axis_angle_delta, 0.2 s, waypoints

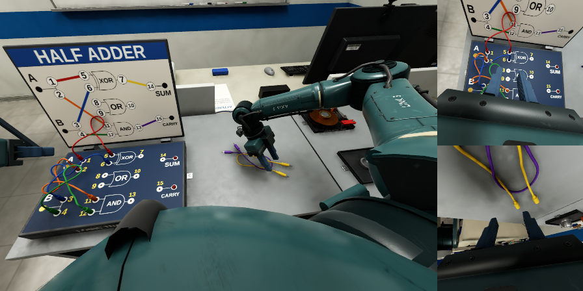R 322 -324 67, -56 -34 -76, 52 -85 0, 50. L 458 266 253, 59 -22 -77, -36 -93 -1, 30. Base. Head -22 50. Camera 101 -29 535, 60 -24 -77, -38 -93 0

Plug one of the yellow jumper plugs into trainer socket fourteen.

right position: -0.6 -1.8 -0.6; rotation: -0.41 0.61 0.68 8.7
left position: 0.0 0.0 0.0
base: 0.0 0.0 0.0
